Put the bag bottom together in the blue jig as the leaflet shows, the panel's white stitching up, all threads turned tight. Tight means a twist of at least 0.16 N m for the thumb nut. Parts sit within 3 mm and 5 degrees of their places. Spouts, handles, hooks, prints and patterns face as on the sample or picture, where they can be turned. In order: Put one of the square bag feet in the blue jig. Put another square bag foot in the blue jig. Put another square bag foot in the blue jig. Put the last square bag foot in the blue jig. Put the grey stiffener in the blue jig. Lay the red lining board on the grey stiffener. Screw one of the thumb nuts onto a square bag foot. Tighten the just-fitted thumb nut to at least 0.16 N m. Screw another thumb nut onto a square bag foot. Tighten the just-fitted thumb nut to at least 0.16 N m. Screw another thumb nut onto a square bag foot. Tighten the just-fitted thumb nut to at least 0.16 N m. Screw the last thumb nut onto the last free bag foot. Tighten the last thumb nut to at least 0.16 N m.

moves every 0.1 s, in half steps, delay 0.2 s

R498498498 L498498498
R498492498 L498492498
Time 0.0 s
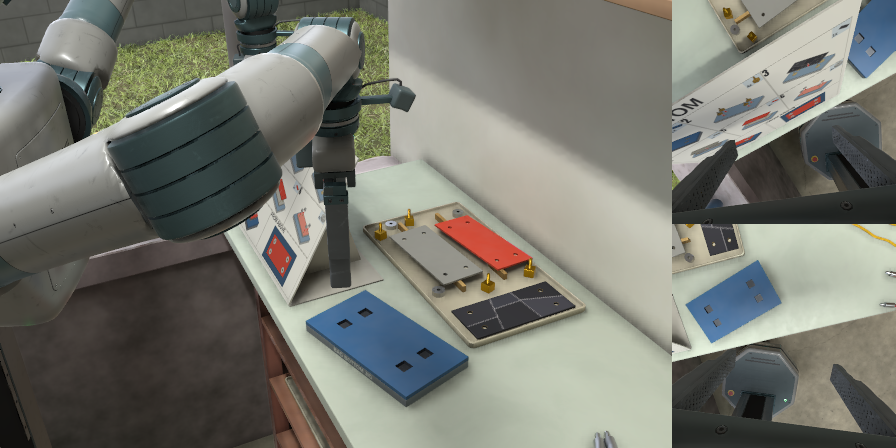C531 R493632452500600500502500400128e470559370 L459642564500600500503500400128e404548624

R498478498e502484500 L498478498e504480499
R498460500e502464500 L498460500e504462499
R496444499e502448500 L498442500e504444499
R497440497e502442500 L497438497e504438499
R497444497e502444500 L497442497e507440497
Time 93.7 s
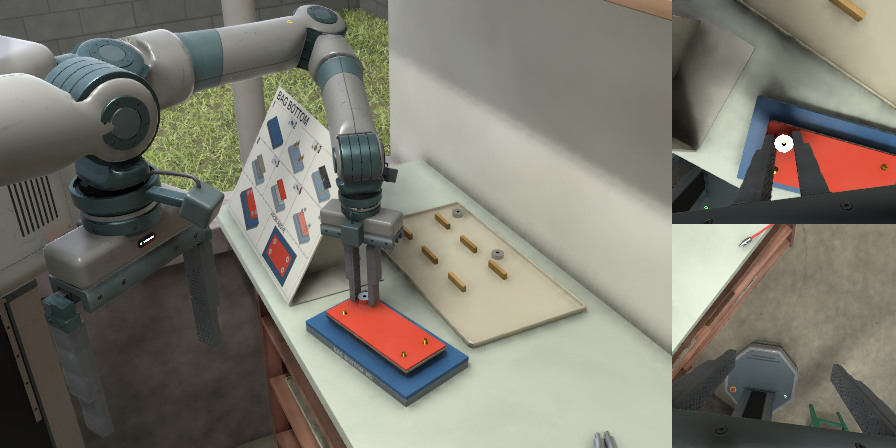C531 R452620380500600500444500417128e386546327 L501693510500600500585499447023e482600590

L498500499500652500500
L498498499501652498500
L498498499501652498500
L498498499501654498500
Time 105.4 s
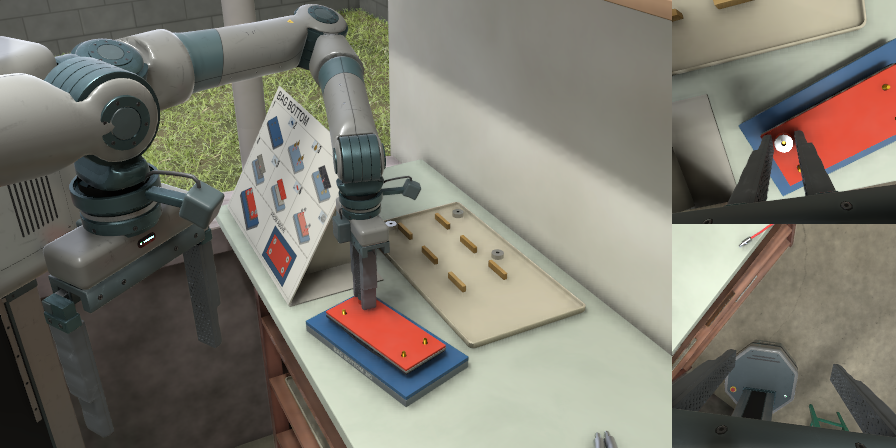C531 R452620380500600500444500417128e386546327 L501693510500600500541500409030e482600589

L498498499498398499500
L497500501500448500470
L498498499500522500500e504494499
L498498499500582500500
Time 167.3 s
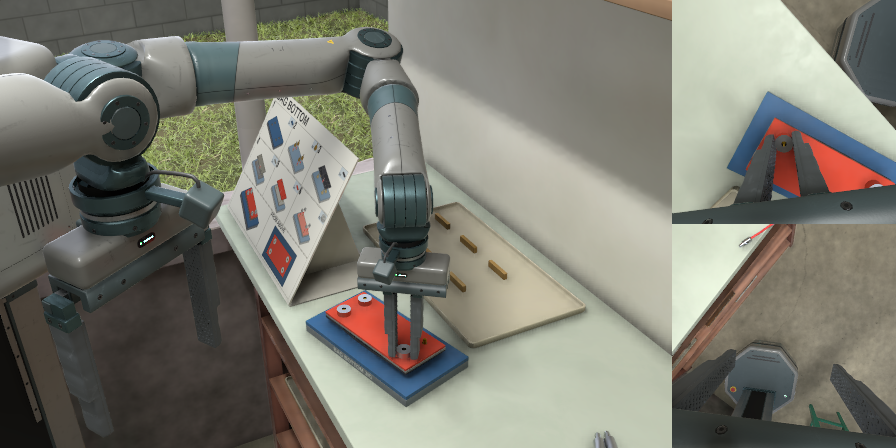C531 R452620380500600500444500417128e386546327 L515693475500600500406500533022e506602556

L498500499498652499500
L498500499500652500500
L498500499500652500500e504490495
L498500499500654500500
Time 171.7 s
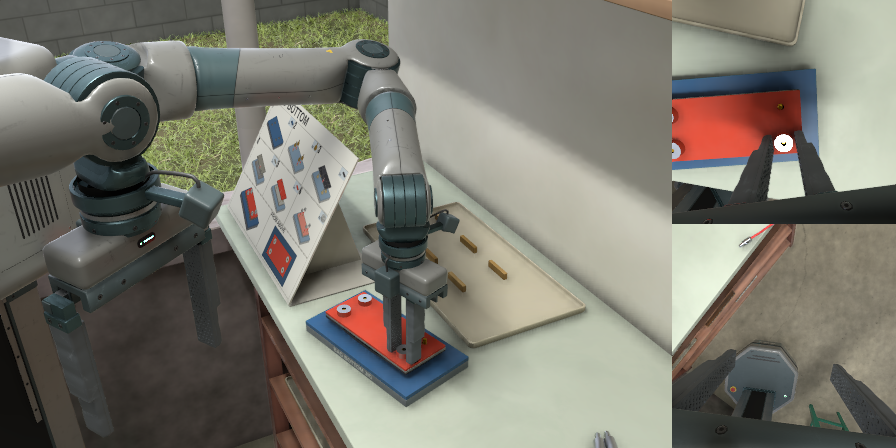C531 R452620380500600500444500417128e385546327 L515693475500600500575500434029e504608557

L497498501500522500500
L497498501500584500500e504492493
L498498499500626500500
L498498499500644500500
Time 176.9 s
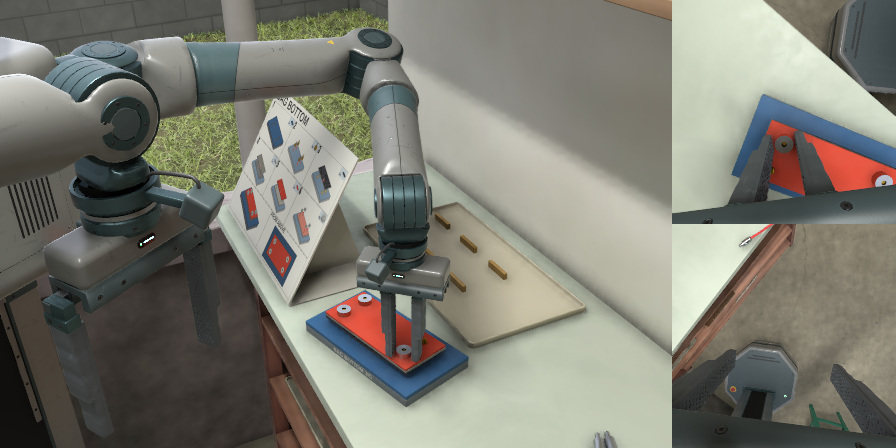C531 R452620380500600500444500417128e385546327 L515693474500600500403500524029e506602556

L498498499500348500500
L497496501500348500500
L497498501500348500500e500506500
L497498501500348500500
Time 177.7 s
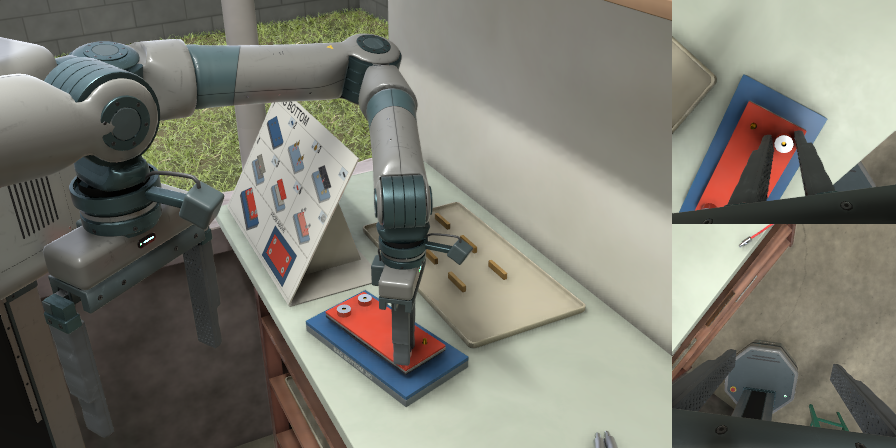C531 R452620380500600500444500417128e385546327 L515693475500600500485500401029e505605557

L498498499500348500500
L498496499500348500500
L498498499500356500500e499510496
L498500499500394500500
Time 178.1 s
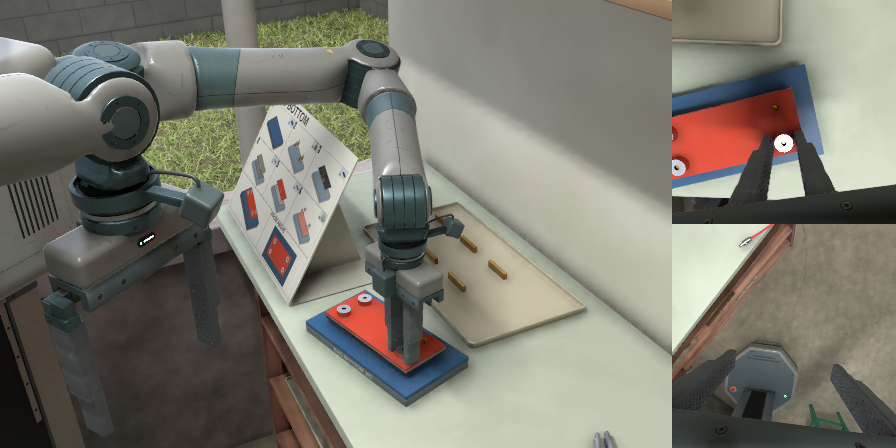C531 R452619380500600500444500417128e385546327 L515693475500600500564500423029e504607557

L498500499500446500470
L498498499500522500500
L497498501500584500500
L497498501500626500500e504492493
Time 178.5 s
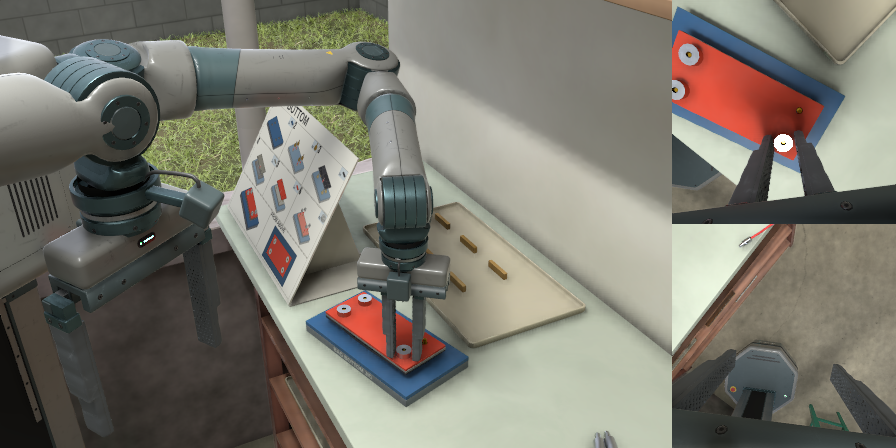C531 R452620380500600500444500417128e386546327 L515693474500600500597500476022e504609557

L498496499500644500500
L498496499500650500500
L498498499500652500500e506486494
L498498499498652499500
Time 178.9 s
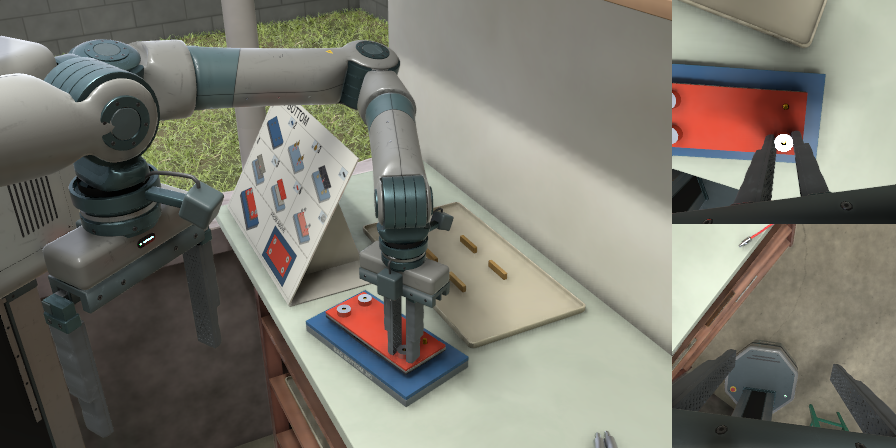C531 R452620380500600500444500417128e386546327 L515693475500600500572500430022e504608557

L498498499498652499500
L498498499498652499500
L499498497499654497500e504488493
L499498497499654497500
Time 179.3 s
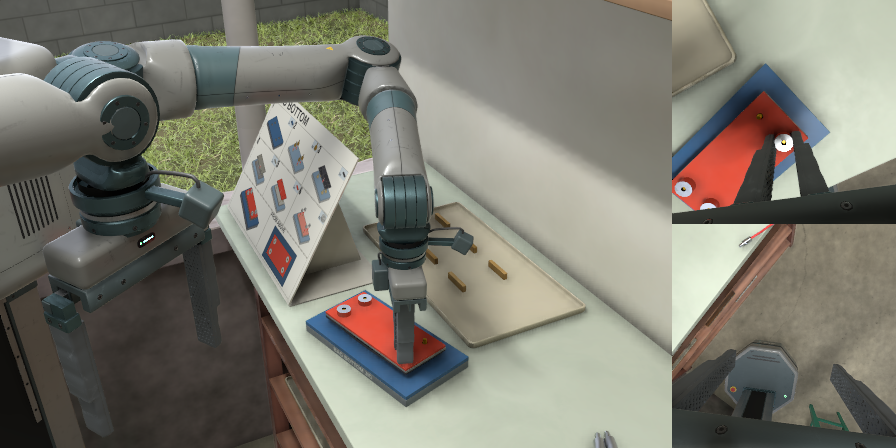C531 R452620380500600500444500417128e385546327 L515693475499600500497500400022e505606556

L499498497498654499500
L499498497500652500500
L499498497500652500500e504490493
L497498497498652499500
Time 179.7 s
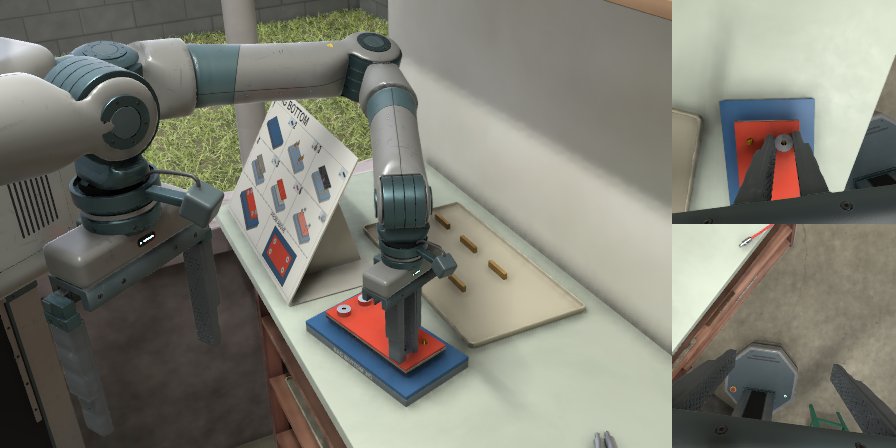C531 R452619380500600500444500417128e386546327 L515693475500600500424500435022e505604556

L497498497498654499500
L497498497498654499500
L497498497498654499500e504488495
L497498497498652499500
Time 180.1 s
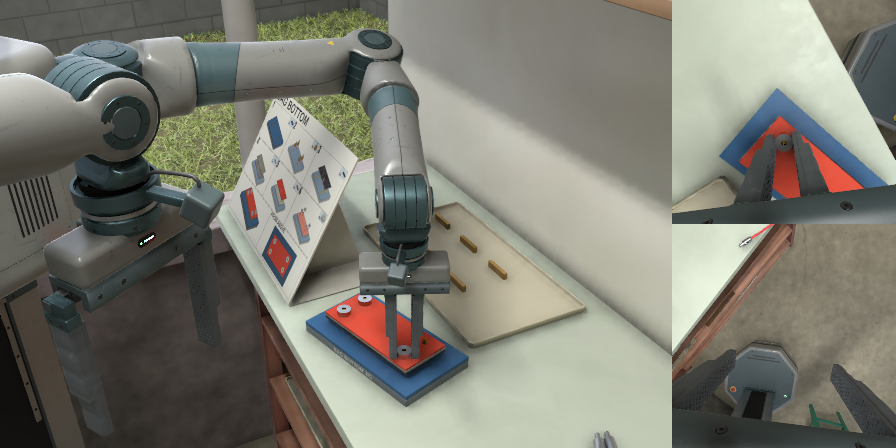C531 R452620380500600500444500417128e386546327 L515693475500600501401499513022e506603556

L497498497498652499500
L497496497500652500500
L497498497500654500500e504490493
L496498499500654500500
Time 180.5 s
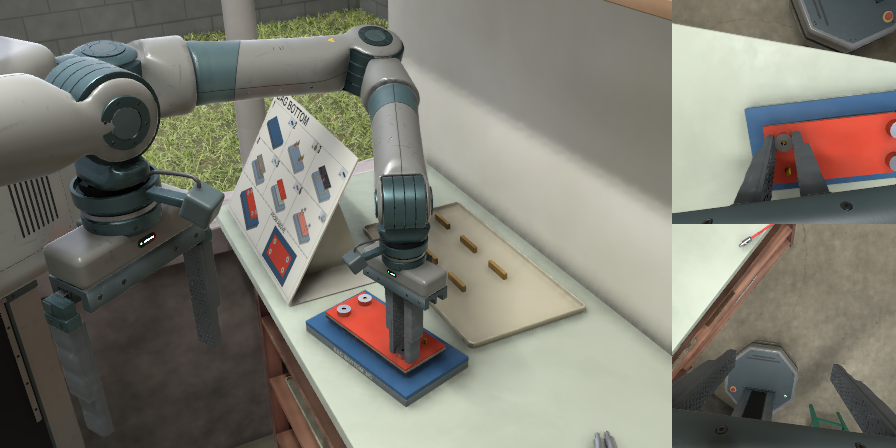C531 R452620380500600500444500417128e386546327 L515694475500600500443500582022e506601555

L496496499499654502500
L496496499499652502500
L496498499499652502500e504488495
L496498499500652500500
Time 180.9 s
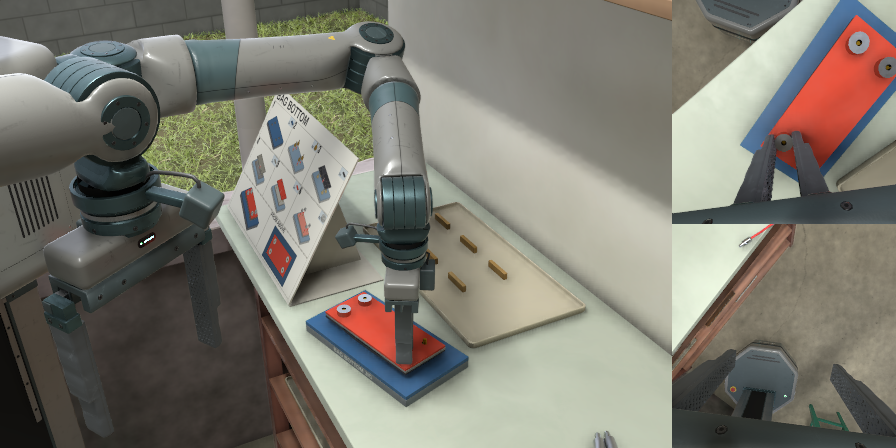C531 R452620380500600500444500417128e385546327 L515694475500600500523500597022e506600555

L496496499498646499500
L496496501500606500500
L496496501500562500500
hold
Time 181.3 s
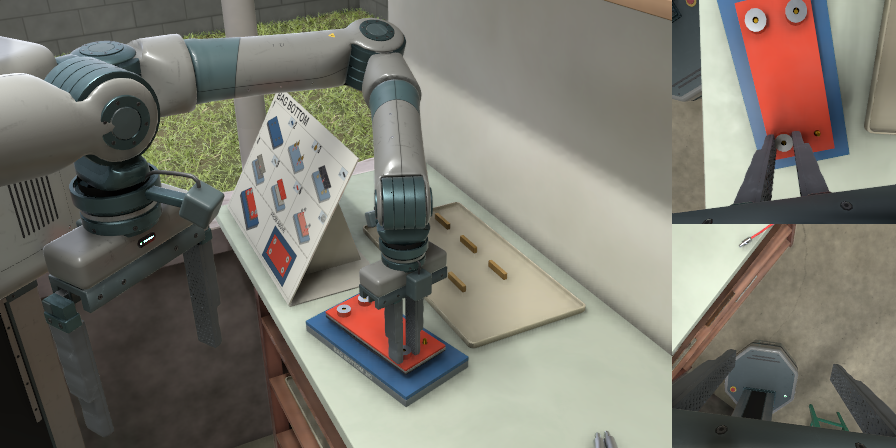C531 R452620380500600500444500417128e385546327 L515694474500600500587500549022e507598554

L498498499500508500500
hold
hold
hold
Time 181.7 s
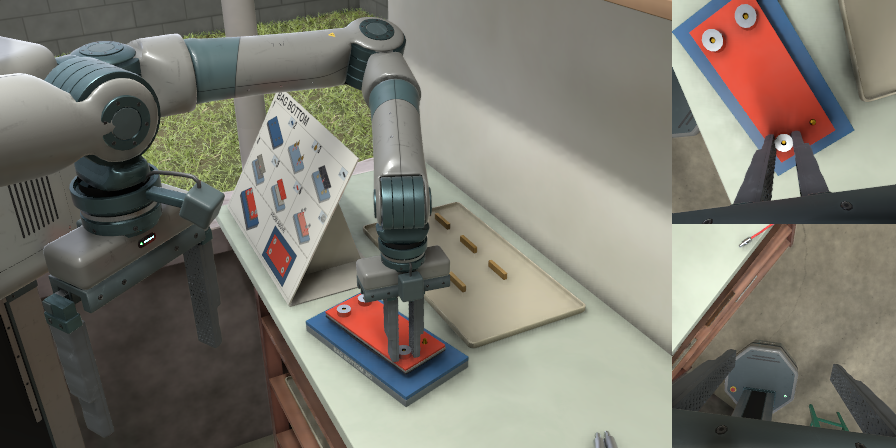C531 R452620380500600500444500417128e385546327 L515694474500600500597500525022e507598554

L497496501500454500510
L497496501500406500507e501502498
L496498501500368500500
L496498499500354500500
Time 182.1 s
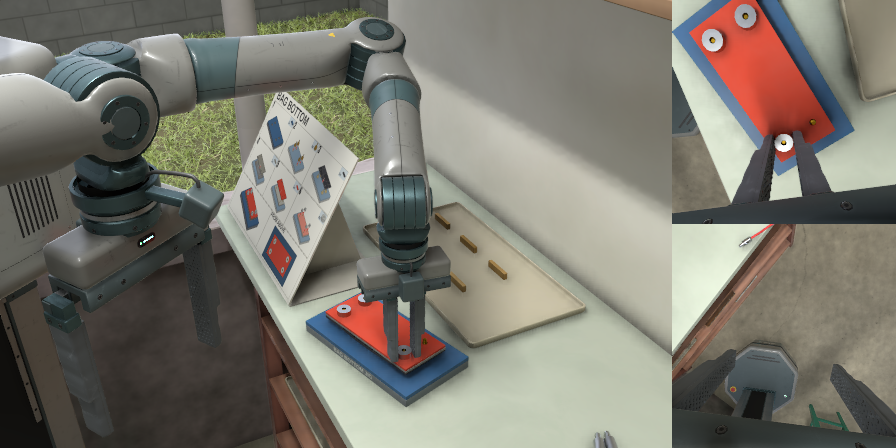C531 R452620380500600500444500417128e385546327 L515694474500600500596500528033e507598554

L496498499500350500500
L498498499500348500500e501506498
L498498499500348500500
L498496499501348498500
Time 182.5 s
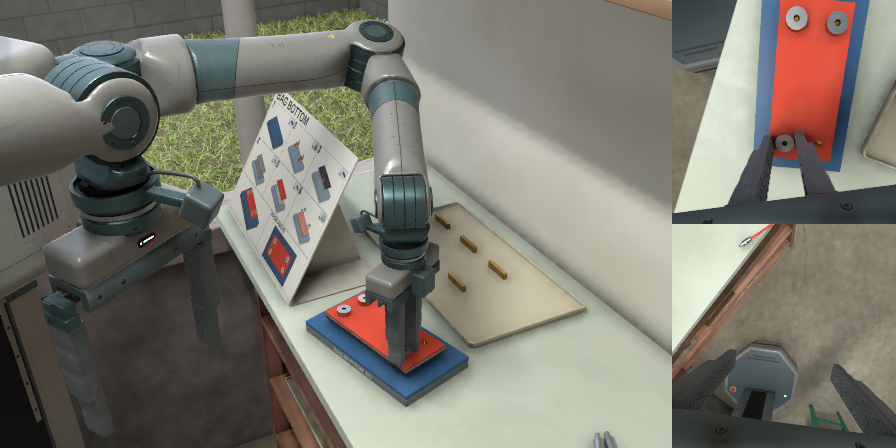C531 R452620380500600500444500417128e386546327 L515693474500600500552500586029e506599555

L498496499502348501500
L498498499502346501500
L498498499500346500500e500508500
L497498501500346500500
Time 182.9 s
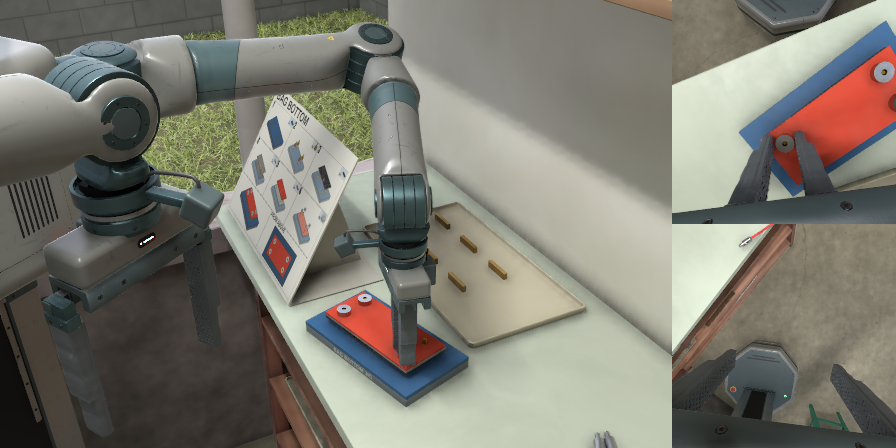C531 R452620380500600500444500417128e386546327 L515693474500600500472500596029e506600555

L498496499501348498500
L498496499502348501500
L496498499502348501500
L496500501500348500500e499512496
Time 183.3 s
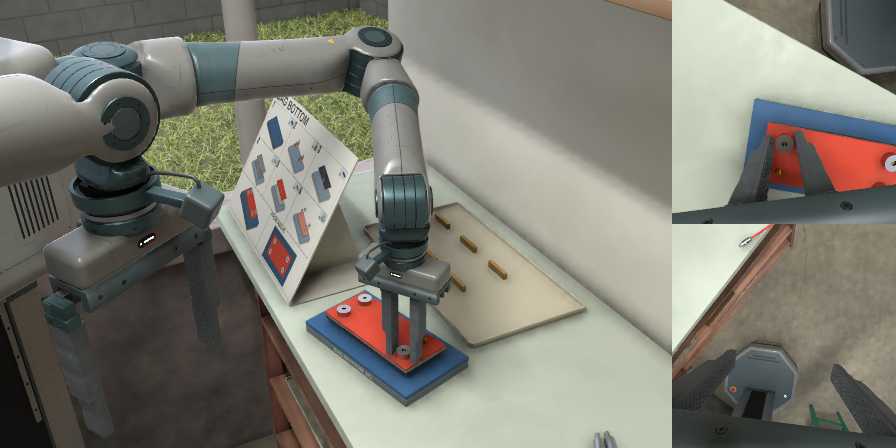C531 R452620380500600500444500417128e385546327 L515693475500600500410500543029e506602556

L498498499500348500500
L497498501500348500500
L498498499500346500500e500506500
L498498499500346500500
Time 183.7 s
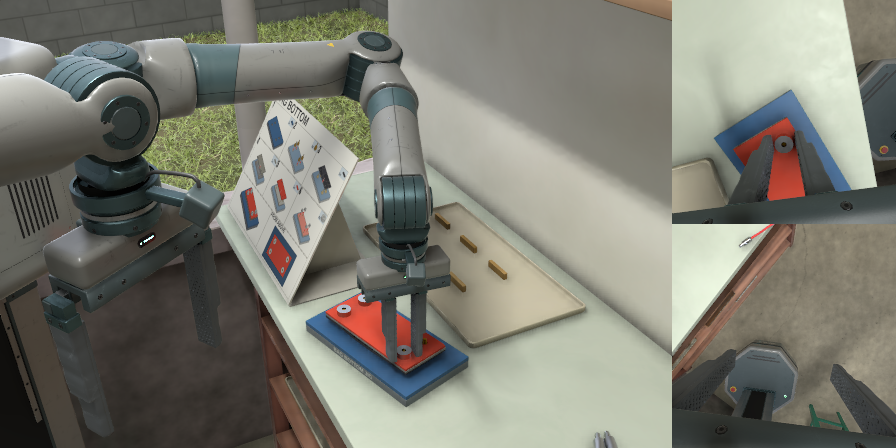C531 R452619380500600500444500417128e385546327 L515693474500600500407500463029e505604556

L498498499500348500500
L496498499500348500500
L496498501500348500500e499512497
L496498499500348500500
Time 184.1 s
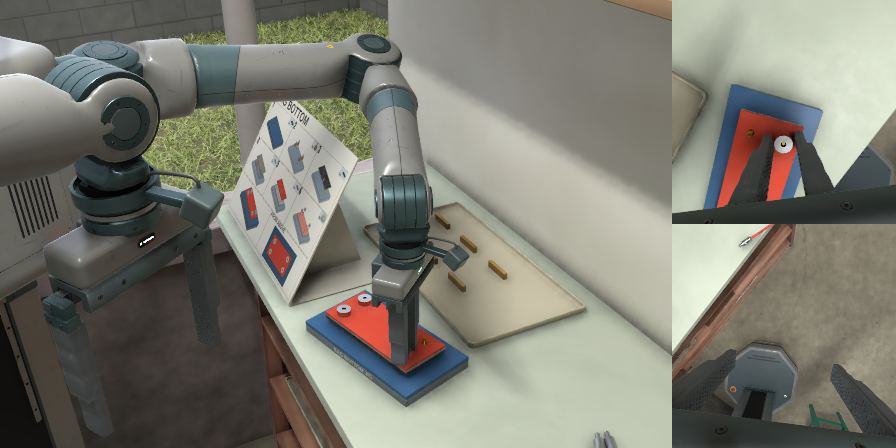C531 R452620380500600500444500417128e386546327 L515693474500600500466500406029e505605556

L498496499500348500500
L498498499500348500500e500512494
L498498499500346500500
L497498501500354500500
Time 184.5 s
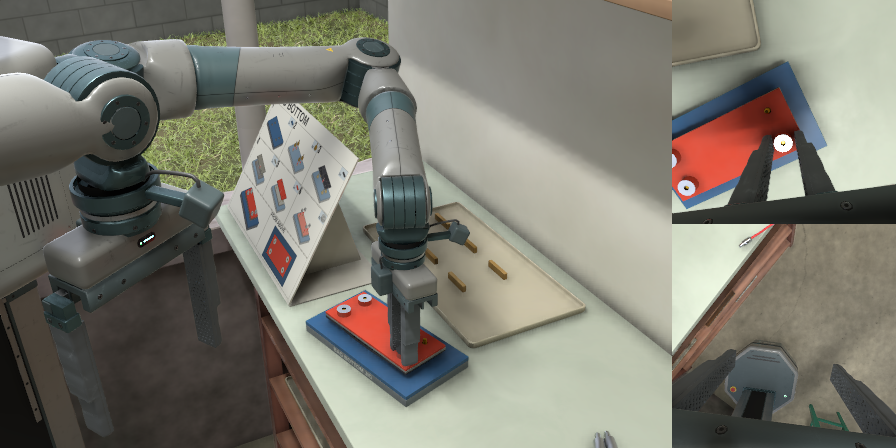C531 R452620380500600500444500417128e386546327 L515694474500600500546500411029e504607557

L497498501500392500500
hold
hold
hold
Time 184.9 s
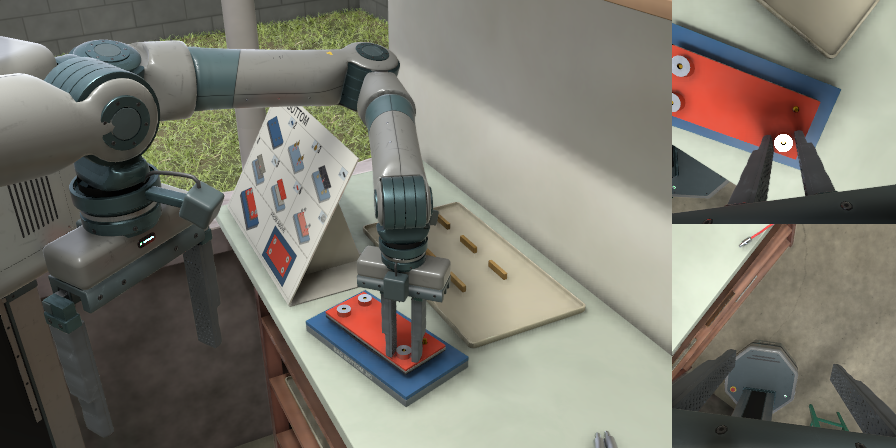C531 R452620380500600500444500417128e386546327 L515693474500600500595500470029e504609557

hold
L496498499500500500471
hold
hold
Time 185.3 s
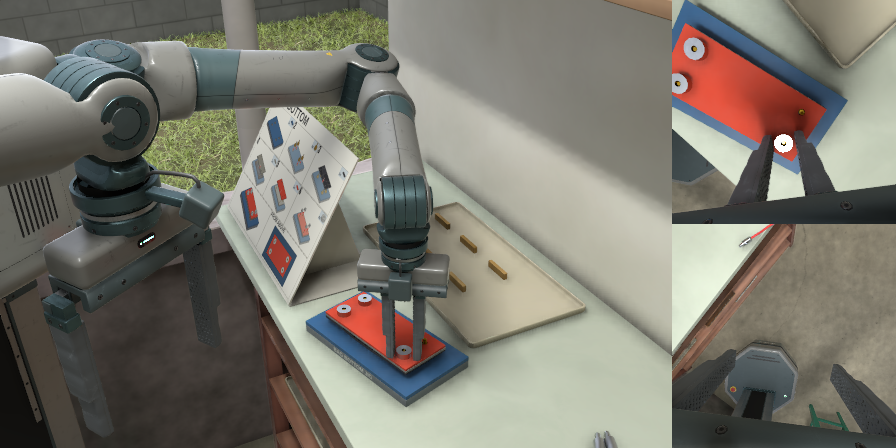C531 R452620380500600500444500417128e386546327 L515694475500600500598500480029e504609557

hold
L498498499
L499498496
L503498492500508500500
L503498492500546500500e508494484
L503498492498592499500e508486490
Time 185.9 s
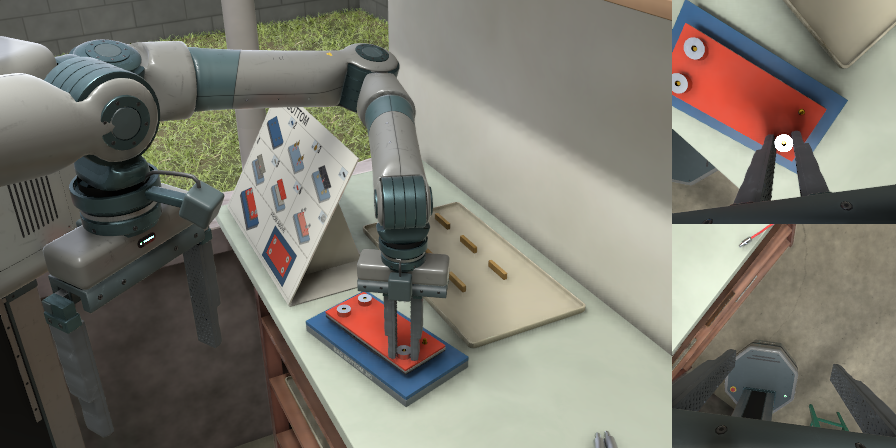C531 R452620380500600500444500417128e386546327 L515694475500600500598500480023e504609557

L504498493498628499500
L504498495497646497500
L504498495497652497500
L504498495497654497500
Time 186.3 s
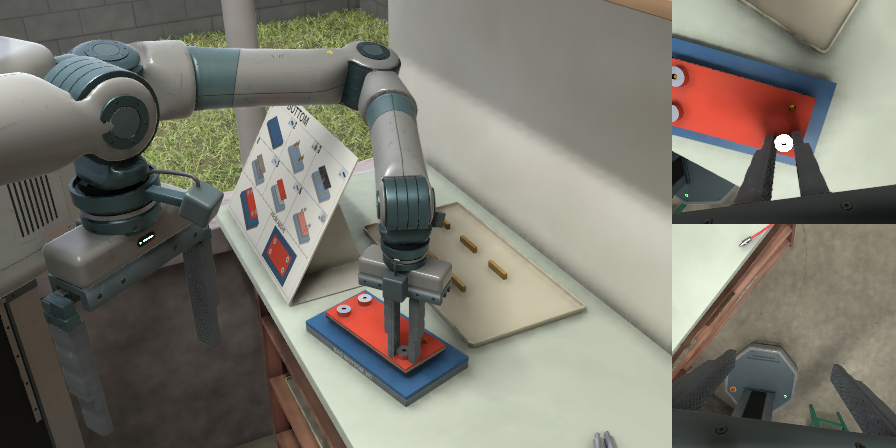C531 R452620380500600500444500417128e386546327 L515694474499600501584502446023e505608556

L504498493497654497500e504488493
L504498493496654499500e504488493
L504498493496654499500e504488493
L504498493496654499500e504488493
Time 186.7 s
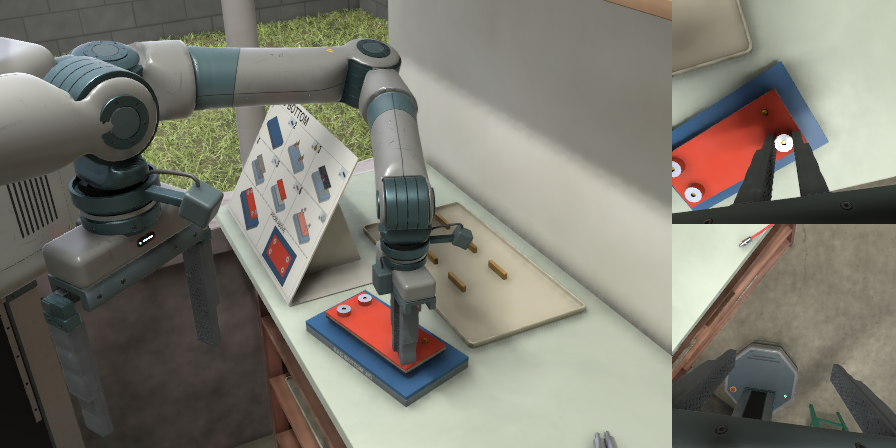C531 R452619380500600500444500417128e386546327 L515694474499600501518501402023e505607556

L503498492497654497500
L503496492497654497500
L503496492497654497500
L503496491496654499500e505488491
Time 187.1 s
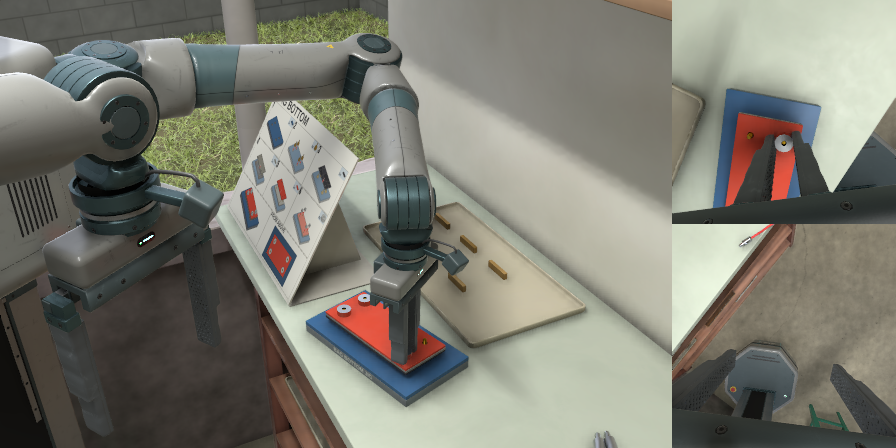C531 R452620380500600500444500417128e386546327 L515694475498600501439500420023e505604555

L503496491496654499500
L503496491496656499500
L503496491497656497500
L503496491497656497500
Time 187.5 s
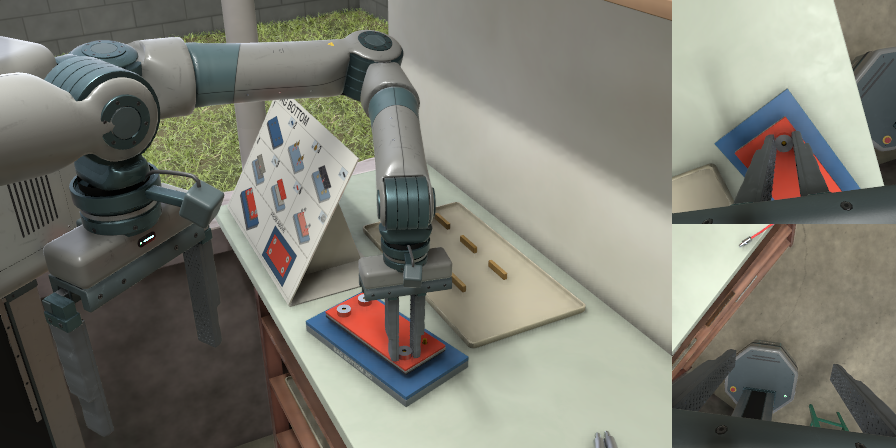C531 R452620380500600500444500417128e386546327 L515694475499600501400499491022e506603555

L503496491496654499500e504488493
L503496492496654499500e504484493
L503496492496654499500
L503496492496654499500
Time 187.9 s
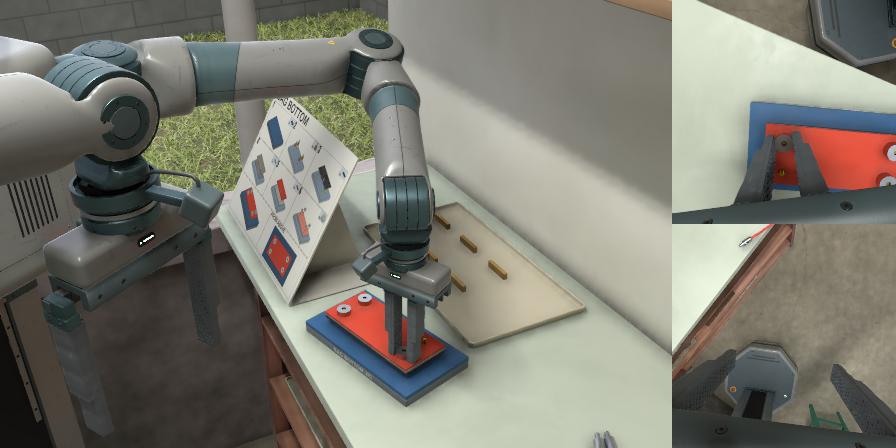C531 R452620380500600500444500417128e386546327 L515694475499600501427498568022e506602554

L503496492496654499500
L503496492496654499500
L503496492496656499500e504486495
L503496492496656499500
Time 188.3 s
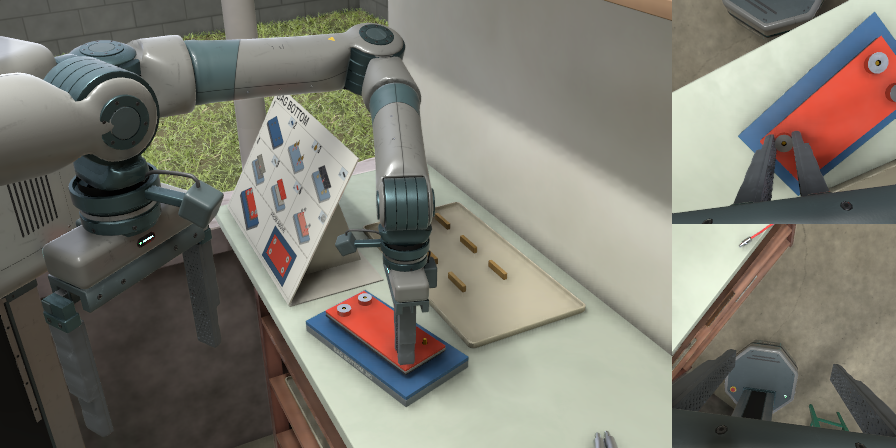C531 R452620380500600500444500417128e386546327 L515694475499600501501499600022e507600554

L503496492496656499500
L503496492498648499500
L499496496498610499500
L496498499
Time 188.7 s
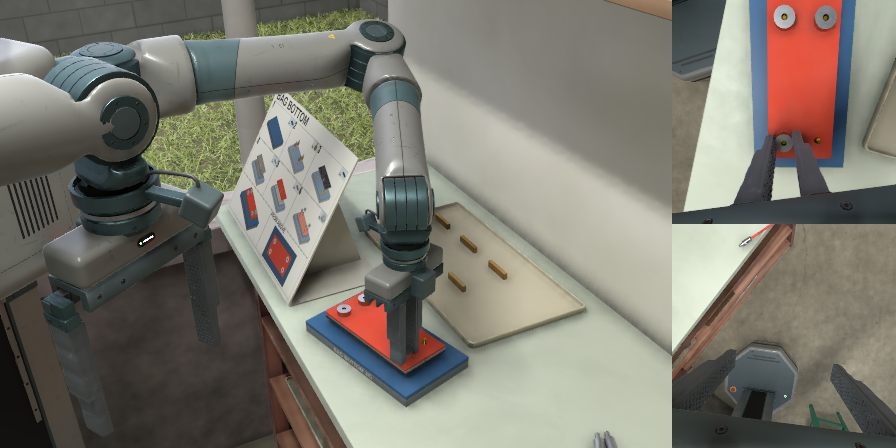C531 R452620380500600500444500417128e385547327 L515694474499600501574500567023e507598553

L495498503
hold
hold
L496498505500502500500
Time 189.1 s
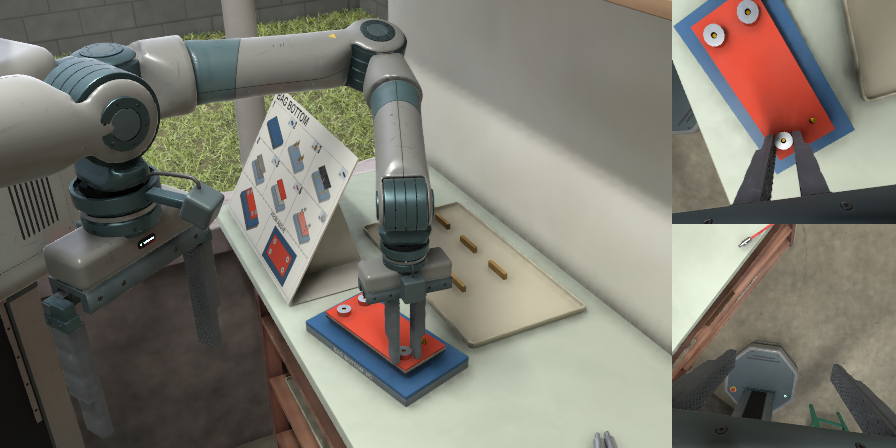C531 R452620380500600500444500417128e385546327 L515694474500600500597500526023e507598553

hold
hold
hold
L495498503502500501510
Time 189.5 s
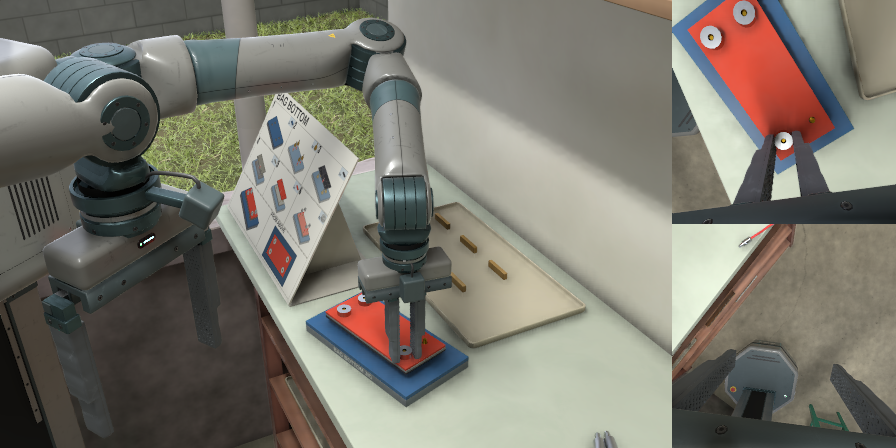C531 R452620380500600500444500417128e385546327 L515694474500600500597500525023e507598554

L494500504502500501507
hold
hold
L498498499500480500500
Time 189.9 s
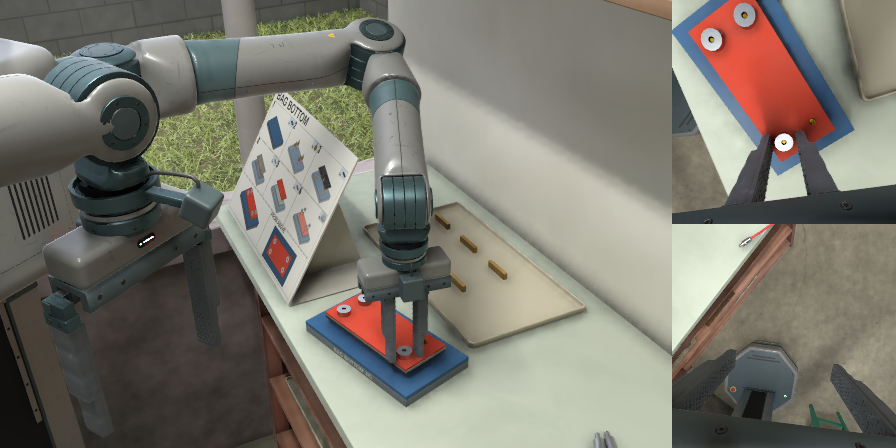C531 R452620380500600500444500417128e385546327 L515694474500600500597500525030e506598554

L499498497500442500500e502502494
L498498499500408500500
L498496499500386500500
L497496501500378500500e500502500
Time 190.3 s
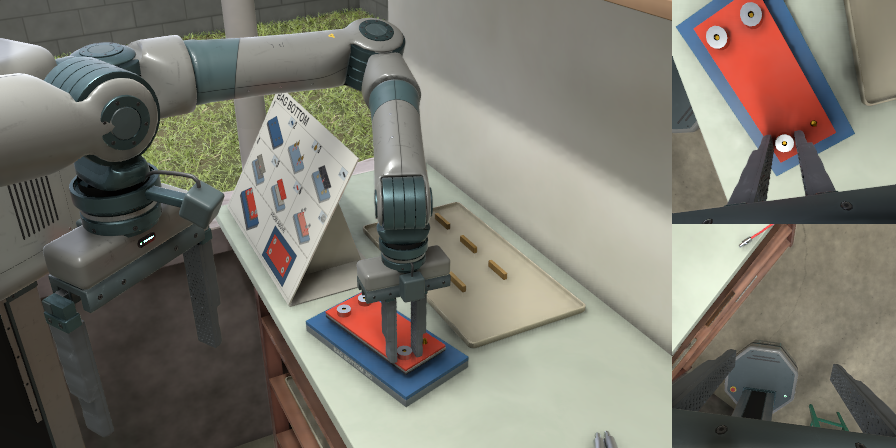C531 R452620380500600500444500417128e385546327 L515694474500600500594500533030e506598554

L497496501500374500500
L496496501500374500500
L496496499500374500500
L496498499502374501500
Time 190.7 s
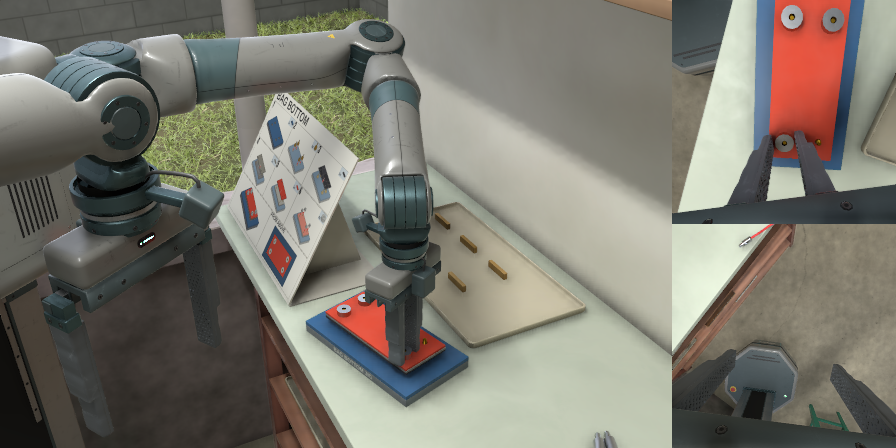C531 R452620380500600500444500417128e386546327 L515694475500600500556500583030e506599555

L498498499502374501500
L498498499502396501500e503506492
L498498499501432498500
hold
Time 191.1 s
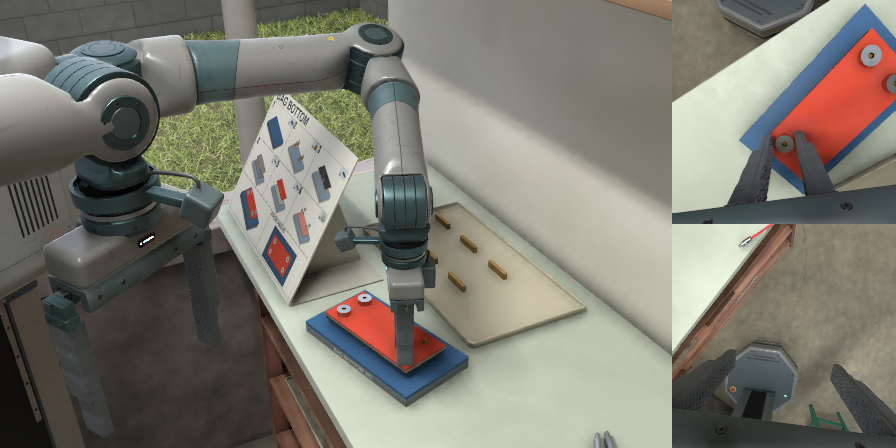C531 R452620380500600500444500417128e386546327 L515694475499600500490500600030e506601555

hold
hold
hold
L498498499500500500470
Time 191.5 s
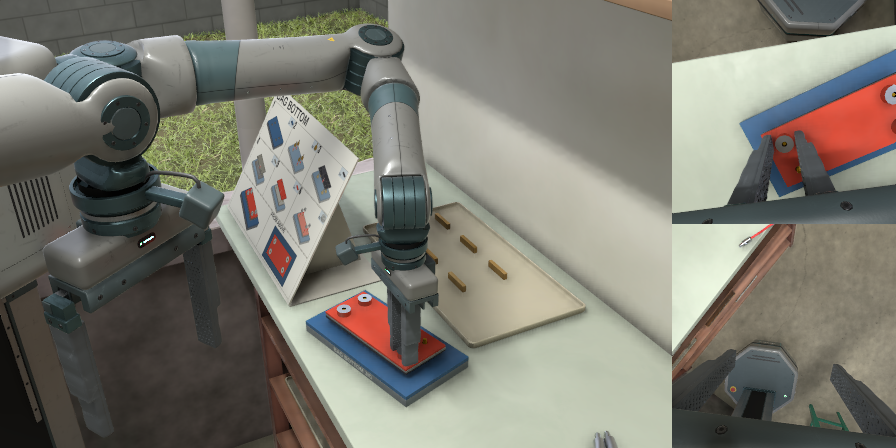C531 R452620380500600500444500417128e386546327 L515694475500600500462500592030e506601555

hold
hold
hold
L499496497
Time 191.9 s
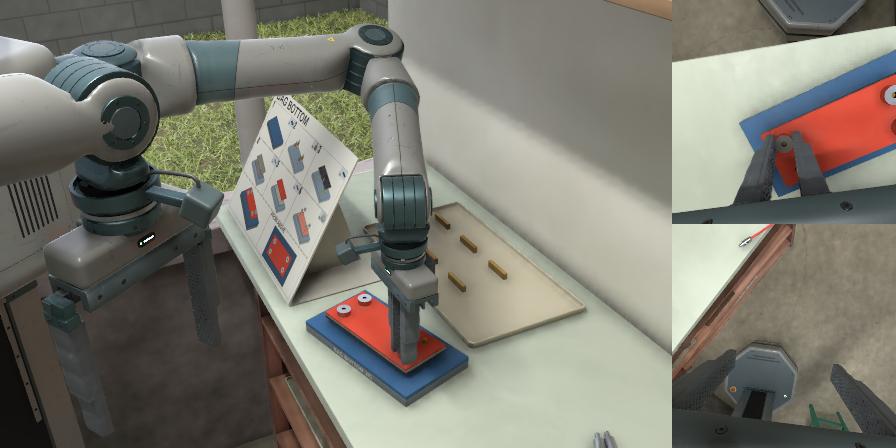C531 R452620380500600500444500417128e386546327 L515694475500600500461500592023e506601555

L503496492
L503496491500520500500
L503496491500554500500
L505496491498590499500
L504496493496610499500
L503496492496618499500e503488497
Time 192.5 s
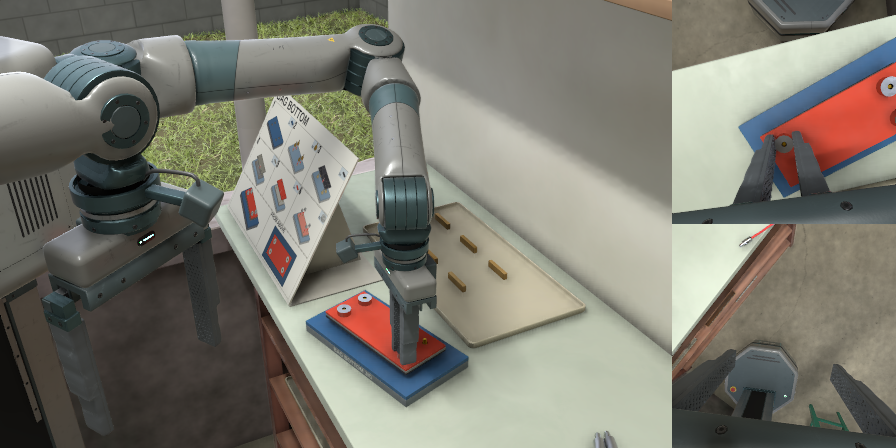C531 R452619380500600500444500417128e386546327 L515694475499600501475499597023e506601554

L503496492496622499500
L500498494498604499500
L494498498498570499500
L491498501
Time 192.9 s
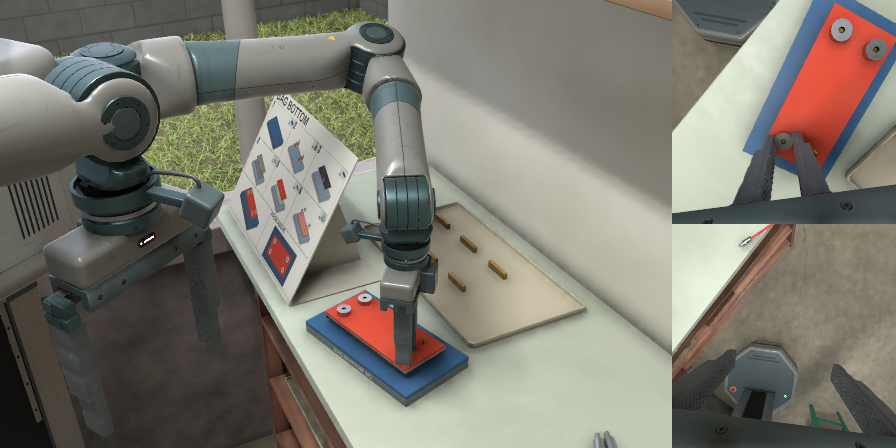C531 R452620380500600500444500417128e385547327 L516694474500600501536499593023e507599554

L491498503
hold
hold
L493498502499540502500
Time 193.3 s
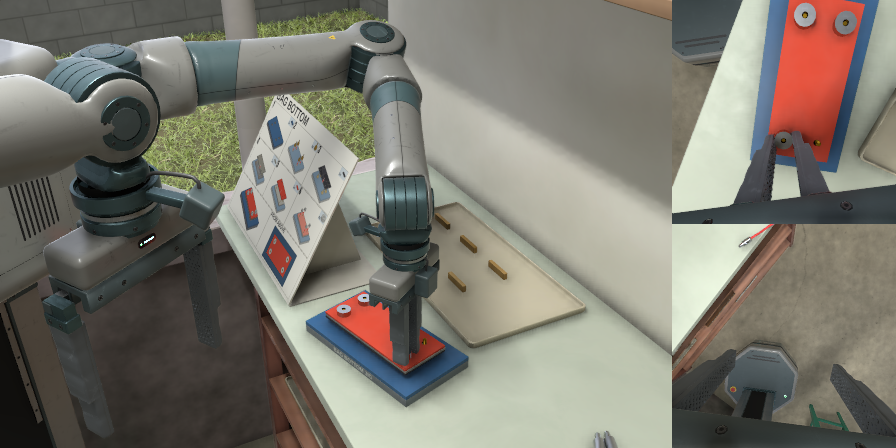C531 R452620380500600500444500417128e385547327 L516694474500600500555500584022e507599554

L493496502500580500500
L493496502500612500500e502494494
L496496501500618500500
L498496499500590500500
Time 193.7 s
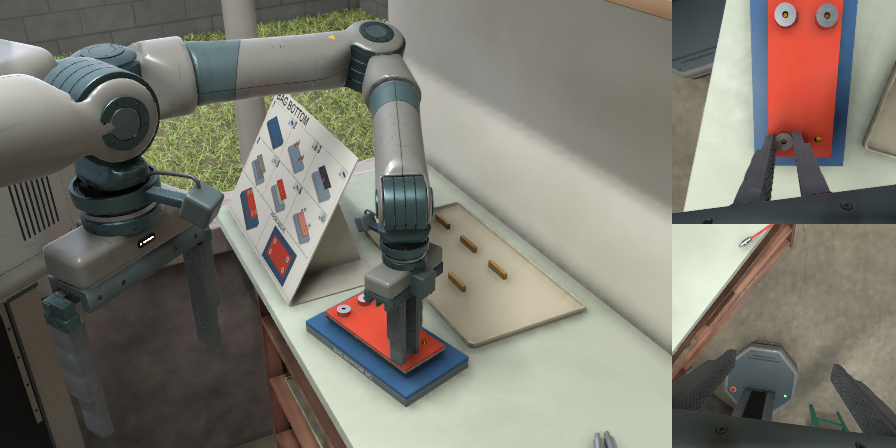C531 R452620380500600500444500417128e385547327 L515694474500600500572500569023e506599554

L498498499
hold
hold
hold
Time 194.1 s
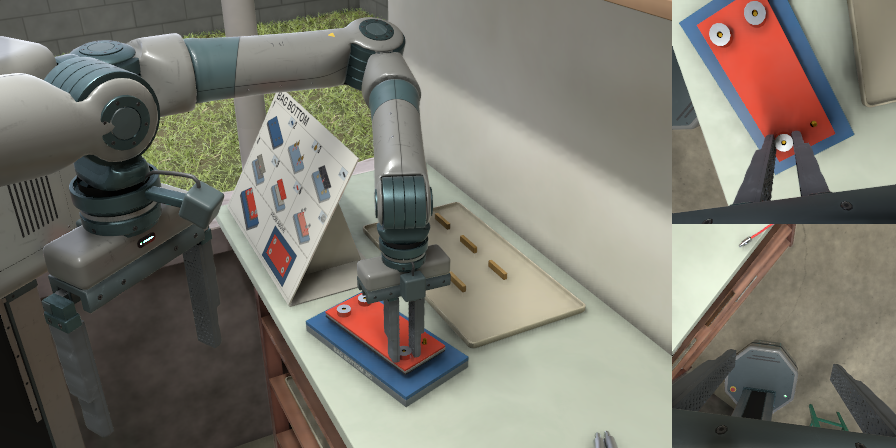C531 R452620380500600500444500417128e386546327 L515694474500600500595500530023e506598554

hold
L497498501500502500510
L497498501500502500509
hold
hold
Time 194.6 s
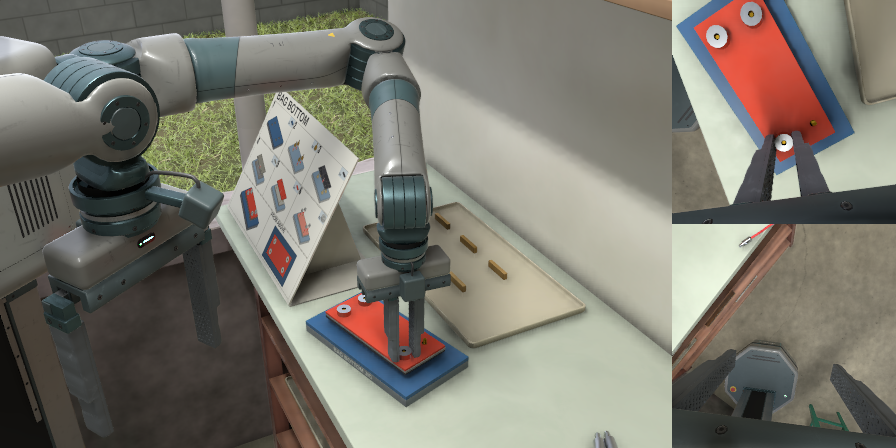C531 R452620380500600500444500417128e386546327 L515694474500600500596500529028e506598554

L496490499
L496478499
L498466506500484500500
L501458522500452500500
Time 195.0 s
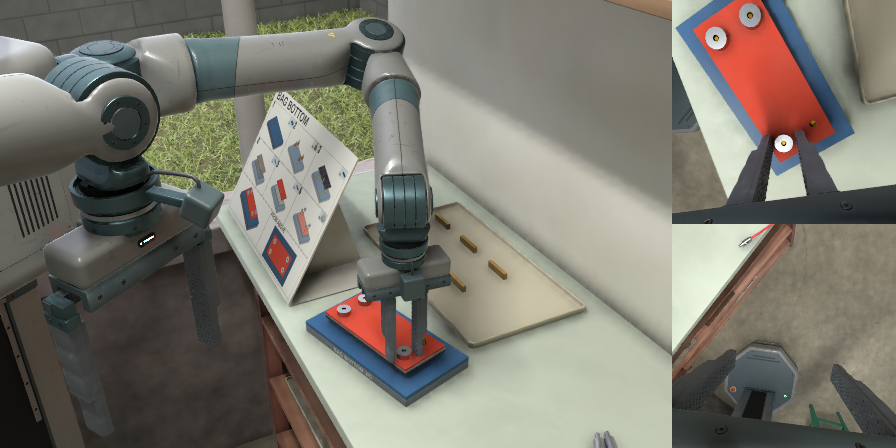C531 R452620380500600500444500417128e386546327 L515693475500600500596500528032e506598555

L506460552502424501500e480480548
L510466590502406501500
L515476621500398500500
L515486640500394500500
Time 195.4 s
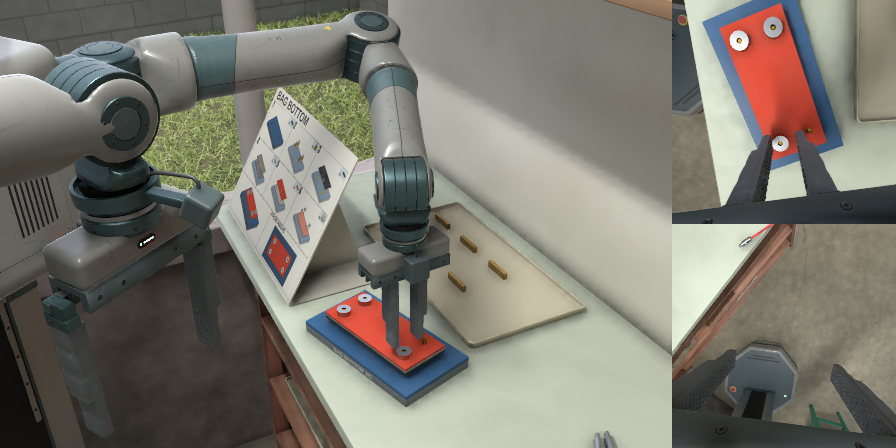C531 R452620380500600500444500417128e386546327 L516687479500600500586500551032e505596558

L516494649500390500500
L515498650502388501500e419496604
L515498650502384501500
L512498649503384499500
